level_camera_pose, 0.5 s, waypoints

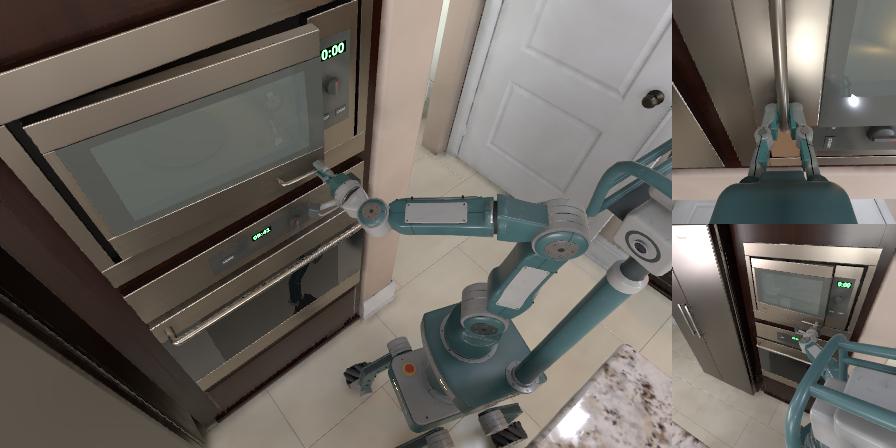R -49 721 722, -64 1 77, -1 -100 1, 9. Base. Camera 2029, -1 79 61, 100 1 0
R488680430436501577499400501009 B500500500

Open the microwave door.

R498680403441500581499400500000
